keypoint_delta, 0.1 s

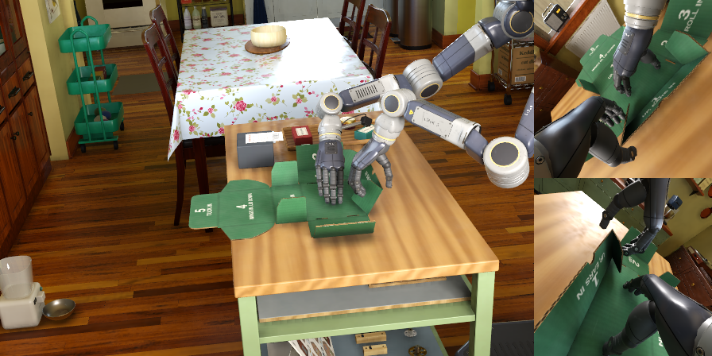R 130 851 1803, -1 100 -3, -7 -3 -100, 96, tips 15 -12 123, 21 105 124, 4 107 125, -12 106 121, -28 104 102. L 220 794 1697, 24 97 -4, 96 -25 -15, 53, tips 15 -13 125, 21 -81 125, 4 -80 125, -12 -81 121, -28 -83 109. Base. Camera 866, -3 40 91, 100 7 0

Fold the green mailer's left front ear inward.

R500512499502498497502503512t499504501i500501500m497501501r500500500l500500500 L515514513495501501504499500t500500500i501500500m500500500r500500500l500500500 B500500500
